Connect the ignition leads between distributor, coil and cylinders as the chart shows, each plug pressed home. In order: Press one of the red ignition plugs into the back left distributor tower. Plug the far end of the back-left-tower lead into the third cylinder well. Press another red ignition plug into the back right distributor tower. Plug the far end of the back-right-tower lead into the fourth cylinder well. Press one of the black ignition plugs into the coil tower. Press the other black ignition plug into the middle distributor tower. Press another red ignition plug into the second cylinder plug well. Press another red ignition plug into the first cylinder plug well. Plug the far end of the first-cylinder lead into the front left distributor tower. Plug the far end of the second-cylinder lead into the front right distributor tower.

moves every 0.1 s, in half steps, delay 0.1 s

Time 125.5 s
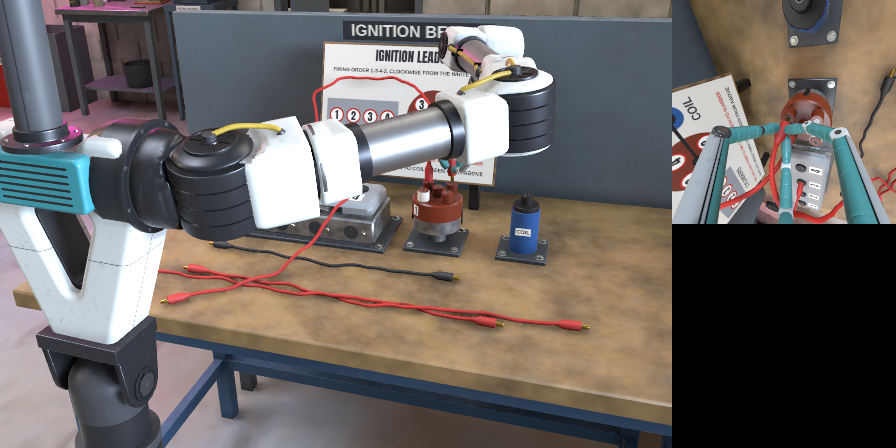C526 R554635587482590541421511440010t500487698i507503696m491510698e552569466

hold
R498498494505508506500
R499498493509516511500e509506474
R501500492510516512500
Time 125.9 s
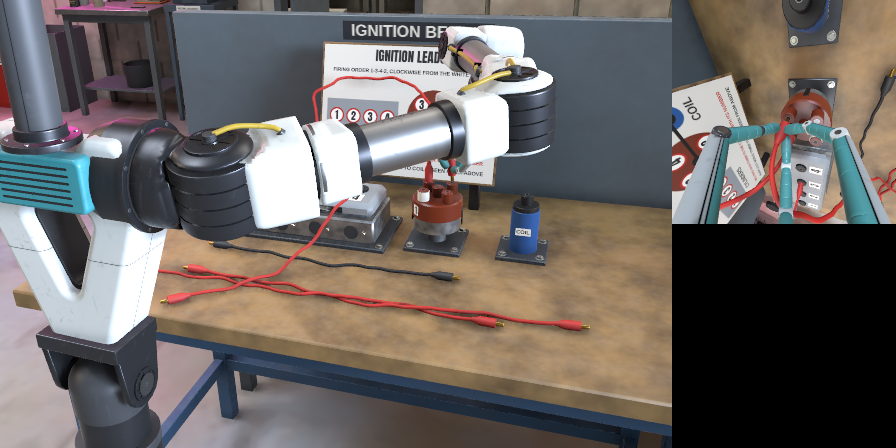C526 R554635587482589541420511441010t500487698i507503696m491510698e552569465

R498502494
R497504497
R494506500
R497508500
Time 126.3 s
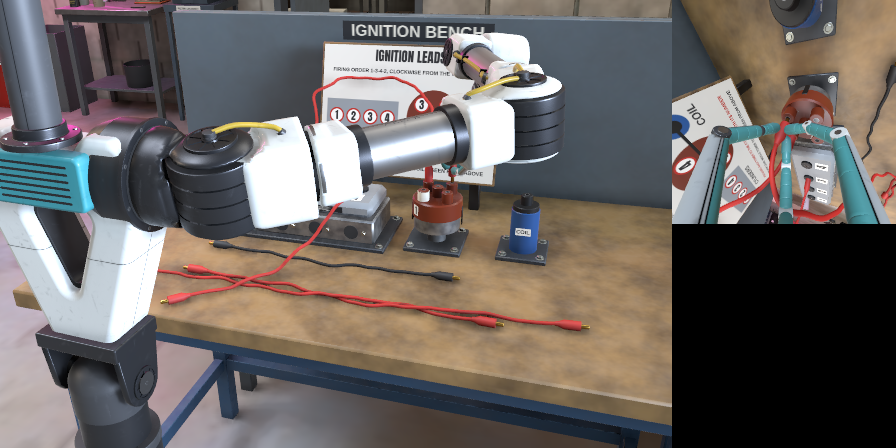C526 R554636586480586546416509447010t500487698i507503696m491510698e554570461

R496510498
hold
hold
Rt500511497i491495497m511489495
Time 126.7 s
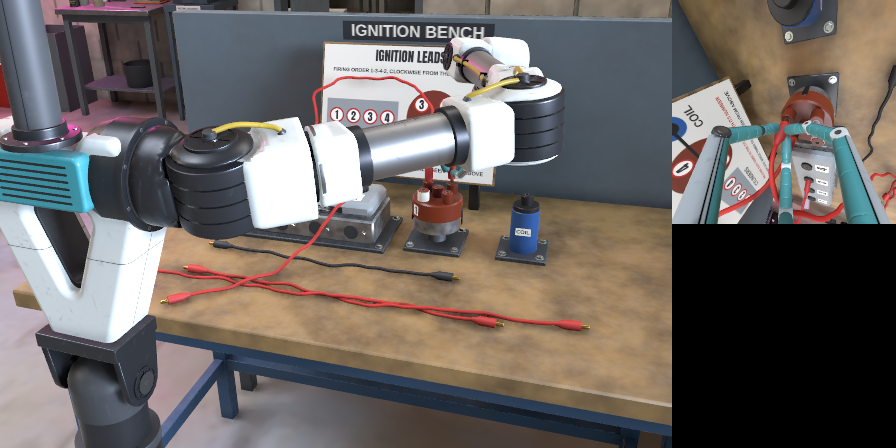C526 R554637586480586546416509447010t500487698i507503696m491510698e554571461

Rt500512496i489494496m513488494
Rt500514495i487493495m515487493
Rt500515495i486493494m516486492
R497502500
R497506500
